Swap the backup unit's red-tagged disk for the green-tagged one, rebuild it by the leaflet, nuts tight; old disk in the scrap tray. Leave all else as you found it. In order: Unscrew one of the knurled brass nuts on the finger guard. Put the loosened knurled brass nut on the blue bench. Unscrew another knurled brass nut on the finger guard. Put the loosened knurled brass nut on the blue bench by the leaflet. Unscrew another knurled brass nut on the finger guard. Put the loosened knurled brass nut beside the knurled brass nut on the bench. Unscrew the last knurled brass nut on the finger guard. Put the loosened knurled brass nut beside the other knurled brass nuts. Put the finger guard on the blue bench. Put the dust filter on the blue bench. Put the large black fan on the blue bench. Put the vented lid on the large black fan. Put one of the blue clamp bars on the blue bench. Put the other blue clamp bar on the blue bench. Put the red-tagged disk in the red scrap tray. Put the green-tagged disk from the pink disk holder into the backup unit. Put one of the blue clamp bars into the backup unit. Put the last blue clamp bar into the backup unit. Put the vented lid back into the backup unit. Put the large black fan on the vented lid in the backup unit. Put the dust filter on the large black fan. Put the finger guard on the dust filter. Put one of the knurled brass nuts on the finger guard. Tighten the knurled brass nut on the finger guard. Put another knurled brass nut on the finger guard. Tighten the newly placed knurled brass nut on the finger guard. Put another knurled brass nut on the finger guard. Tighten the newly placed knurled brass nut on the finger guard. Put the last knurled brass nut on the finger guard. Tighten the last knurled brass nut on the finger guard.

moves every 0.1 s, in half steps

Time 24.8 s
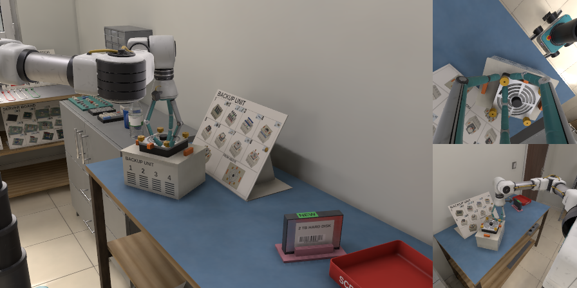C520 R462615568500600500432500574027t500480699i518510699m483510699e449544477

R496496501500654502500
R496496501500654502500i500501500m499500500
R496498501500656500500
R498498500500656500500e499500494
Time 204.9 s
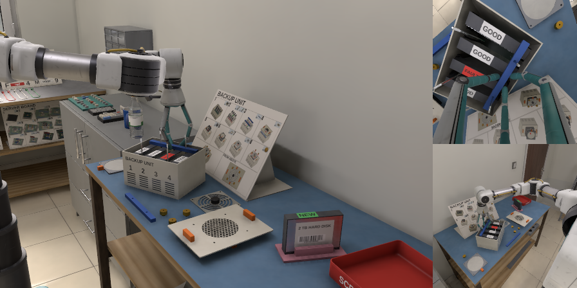C520 R464628599500600500550500587027t500480700i518510700m482510700e453548508

Rt500505500i495497500m505497500
Rt500503499i496498499m503498499
Rt500506498i492495497m508495497
Rt500510496i488493495m512493495
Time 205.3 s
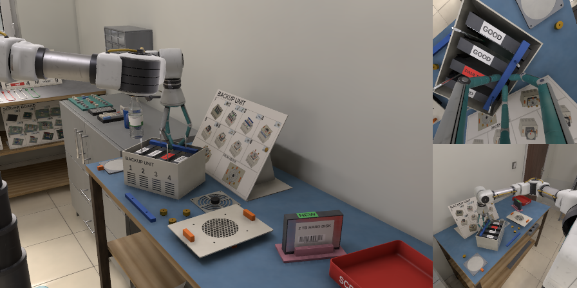C520 R464628599500600500550500587021t500482700i514509700m485509699e453548508

R498498500t500511496i489492495m512492495
R498494500t500511496i490492496m510492496
R498490500t500511497
R498482500i495493498m505493498
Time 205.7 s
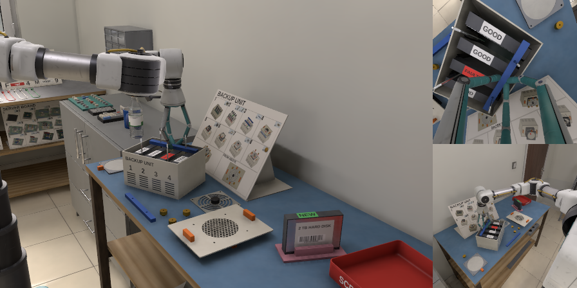C520 R464629599499600500550500587011t500483699i506507697m494507697e453548508

R496472501m504493498
R496460501
R498448500
R498442500
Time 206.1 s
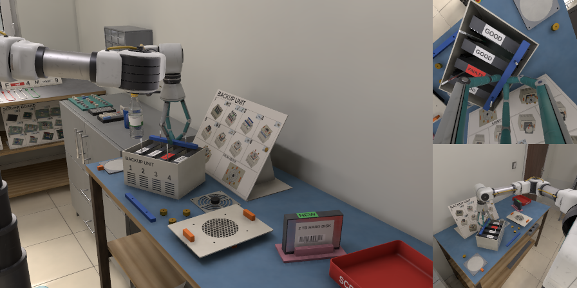C520 R464623599500600500550500587011t500483699i506507697m494507697e453546508

R498438500
R496442501
R498450500e501472498
R496462501
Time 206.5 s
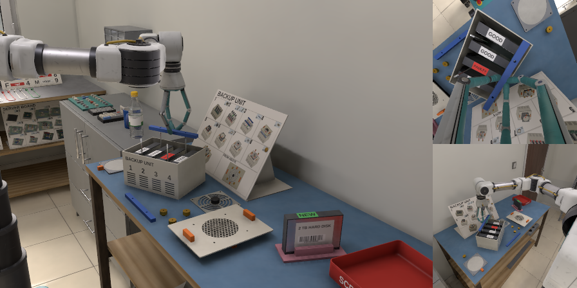C520 R464614599500600500550500587011t500483699i506507697m494507697e453542508

R498472500i496492498m504492498
R496482501
hold
hold
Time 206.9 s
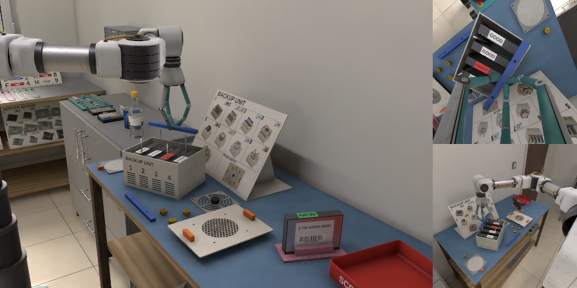C520 R464611599500600500550500587011t500483699i506507697m494507697e453540508

hold
R494488510500494498500
R491480521500486498500
R484476543500470498500i496491497m503491497
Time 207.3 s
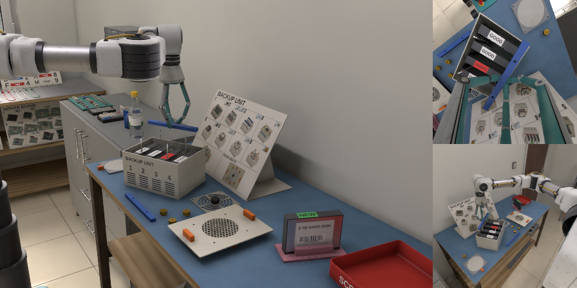C520 R464610600500600500548500588011t500483699i506507697m494507697e453539509

R477480564500456498500
R470486590498440499500i494493497m505493497
R464492610498428499500
R460494624498418499500
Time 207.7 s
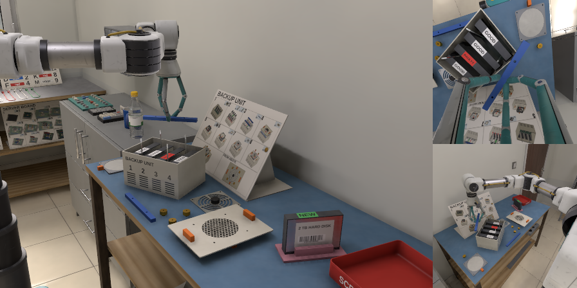C520 R460607615501600499514501599011t500483699i506507697m494507697e452538522

R460494626498416499500e467494620
R463494613500424500500e466492608
R467496595500434500500
R475504571500452500500
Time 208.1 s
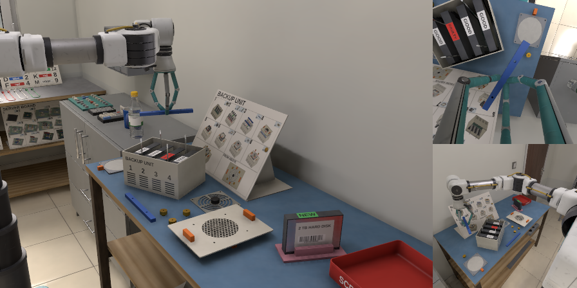C520 R454607633501600498472502596011t500483699i506507697m494507697e446537541

R482514550500464498500
R488536534500476498500
R490560525500482498500
R491590521500486498500
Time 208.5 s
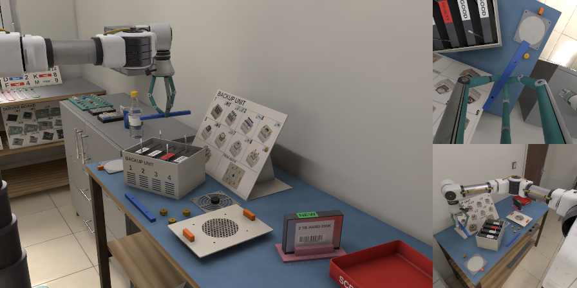C520 R453612638501600498460503591011t500483699i506507697m494507697e443540548

R489612521500486498500e482556527
R490630523500484498500e477562531
R490638525500484498500
R490636523500484498500
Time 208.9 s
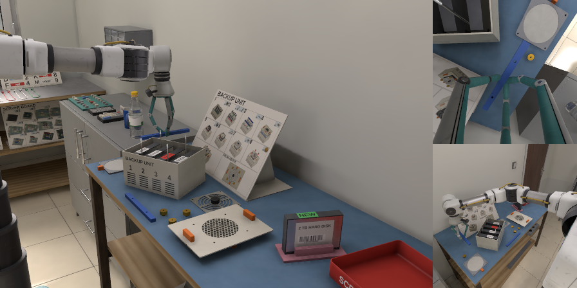C520 R452635643502600497451504587011t500483699i506507697m494507697e439549553

R489624521500486498500
R492602517500488498500
R493580514500492498500i496493497
R496556507
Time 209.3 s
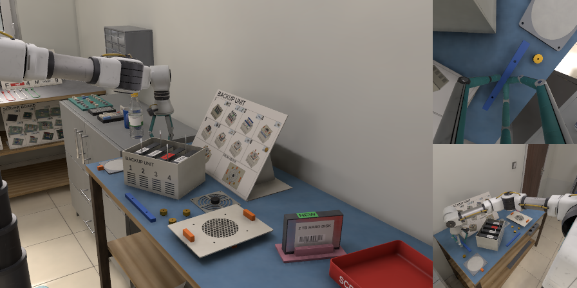C520 R451652645502600496446504584011t500483699i506507697m494507697e434559558

R497538503
R496524501
R496516501
R498510500
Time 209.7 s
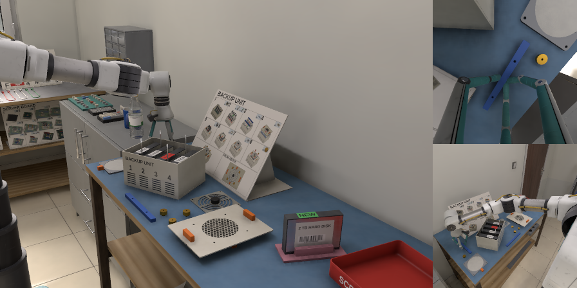C520 R451656646503600496445504584011t500483699i506507697m494507697e432562560

R498506500
hold
hold
hold
Ri495493498
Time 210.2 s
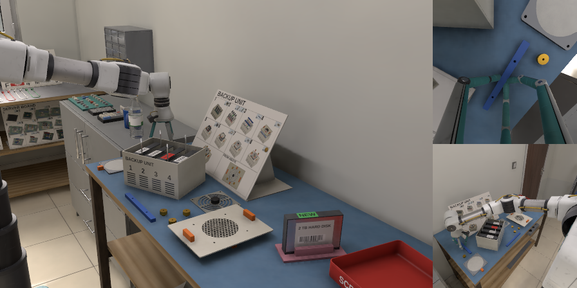C520 R451657646503600497445504584011t500483699i506507697m494507697e432563560

R496498499500498500500t500508497i499496499m501496499
Rt500500499i507501501m493501501
R498496499t500495500i513504502m487504502
R498480500t500495501i513504503m487504503
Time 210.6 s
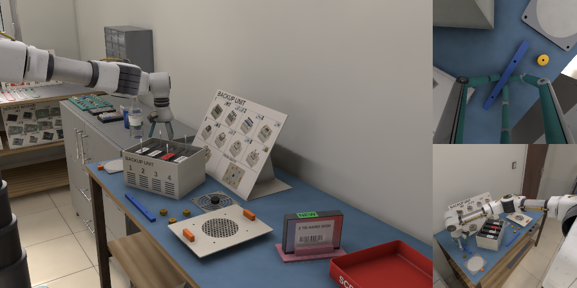C520 R451657646503600497445504583025t500480699i515510698m485510698e432563560

R500460498t500496501i510503502m491503502e510476498
R500438492i504501501m497501501e521462484
R501422479500496500500t500500499i500499500
R502408460500492502500t500501500i498500500m501500500
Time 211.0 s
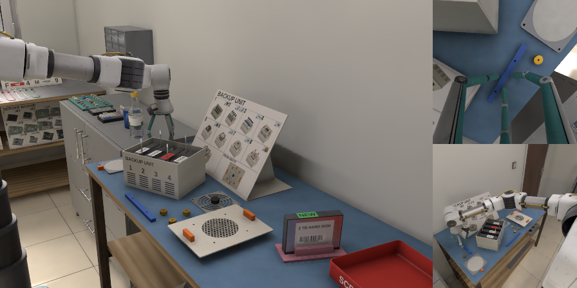C520 R451648644503600497444504583033t500477699i521511700m480512700e435558557

R508398442500488502500
R510386427500484502500
R511378416500482502500e554434412
R513372414500482502500
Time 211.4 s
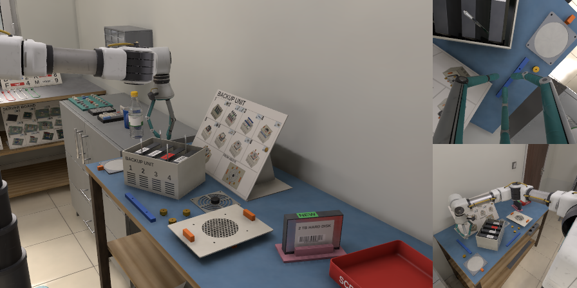C520 R453630632503600498437503577032t500478700i519512700m480512700e444549544

R511376415499482502500
R511390416499482502500
R510408419499482502500
R511432415499480502500
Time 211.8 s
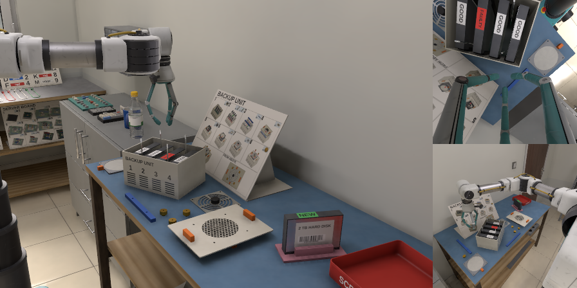C520 R455612619502600499429502571032t500478700i519512700m480512700e450540529

R513452408499478502500
R515472391499476502500e516486393
R520488377500474502500e512494379
R519500375500474502500e506500372
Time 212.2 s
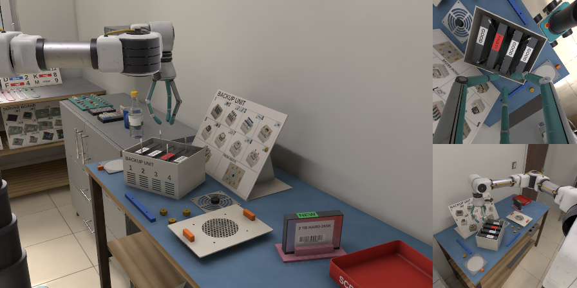C520 R458608604501600499421502562032t500478700i519512700m480512700e453537512

R517510382500474502500e501508382
R513520406500478502500
R509532430499484502500
R504548460
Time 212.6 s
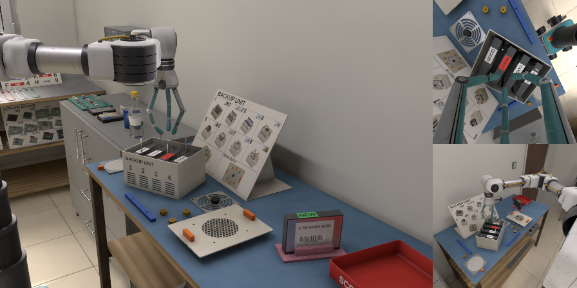C520 R461612585500600500414500550032t500478700i519512700m480512700e453538495

R501560481500496500500
R499560494500498500500
R498552499
R498534499
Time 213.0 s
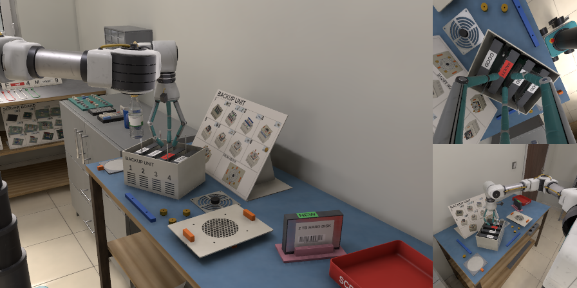C520 R461621584500600500413500549032t500478700i519512700m480512700e452543493

R496522501
hold
hold
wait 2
R498506500t500495500i504502500m496502500
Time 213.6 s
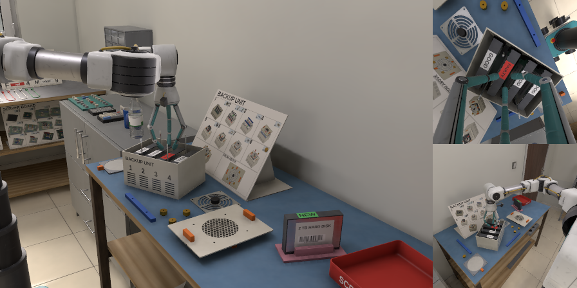C520 R461624584500600500413500549032t500478700i519512700m480512700e452545493

R498516500t500492500i507504500m493504500
R498528500t500493500
R496534501
R496536501
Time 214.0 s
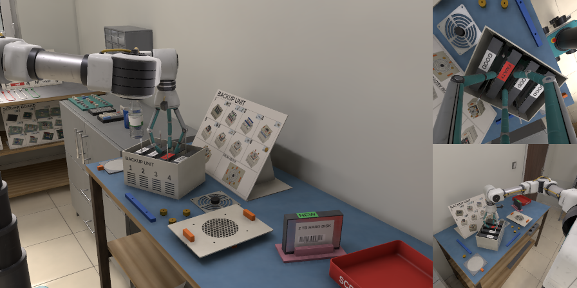C520 R461627584500600500413500549048t500470700i526515700m474515700e452547493

R496534499e498514500
R498528499e499506496
R498522500e499504496
Re500504498
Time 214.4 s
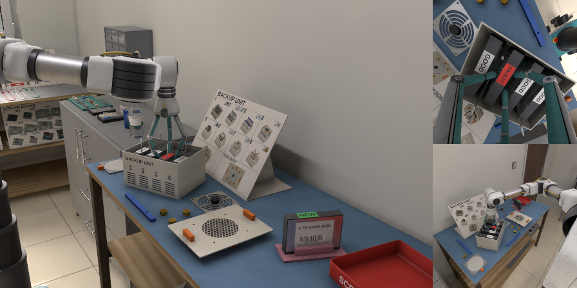C520 R461633584500600500413500549048t500470700i526515700m474516700e452548493

hold
hold
hold
Rt500504500i497498500m503498500
Rt500506500i495497500m505497500
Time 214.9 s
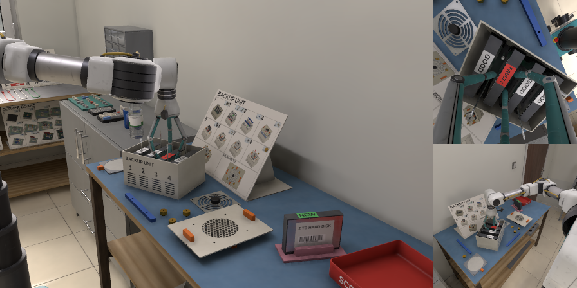C520 R461634584500600500413500549046t500471700i525515700m474515700e452548493

Rt500506500m505497500
Rt500506500i495497500m505497500
Rt500501500i495497500m505497500
R496498501i495497500m505497500
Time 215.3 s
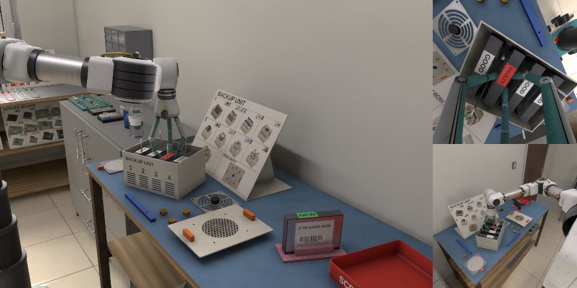C520 R461633584500600500413500549034t500475700i519512700m481512700e452548493

Rt500500499i495496499m500499499
Ri495496499
Ri495496499
Rt500501500
Ri496496500
Ri496496500
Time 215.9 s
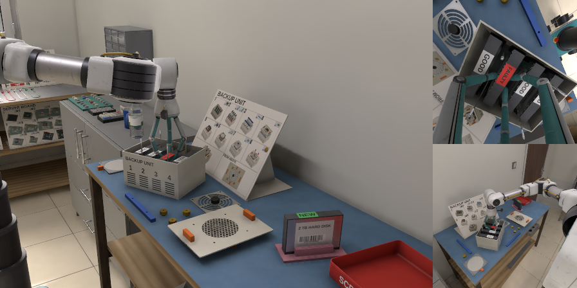C520 R461634584500600500413500549031t500474700i514510701m481511699e452549493

Ri495495499
Ri494495499
hold
Ri494494499
Ri494494499
Ri494493498
Ri493493498
hold
Ri493493498
Ri493492498
Rt500509497i488489494m509495497
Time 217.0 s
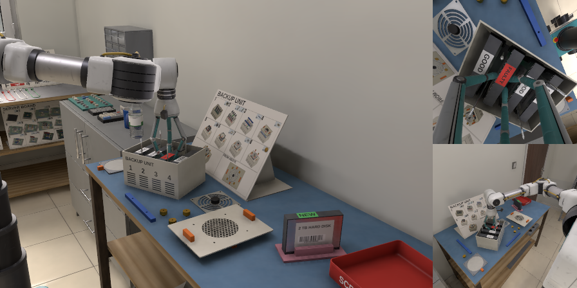C520 R461634584500600500413500549028t500474700i508509701m481511699e452549493

Rt500525492i471479483m528484489
Rt500538484i456470469m542476477
Rt500542482i461467470m536474478
Ri462466470m532474479
Rt500539484i463465470m531472480
R498494500i463464470
R498490500
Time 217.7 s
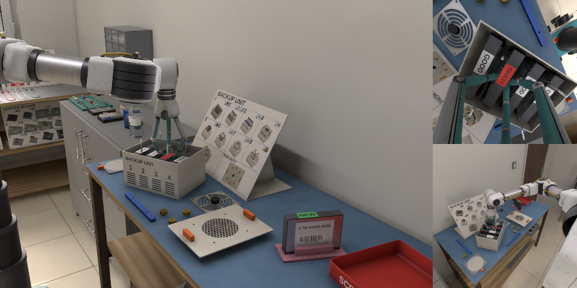C520 R461634584500600500413500549016t500477698i500509698m493509696e452549493

R498484500t500540483i464464471m530472480
R498472500
R498460500i465463471m530471480
R498440500i460468469m536475477
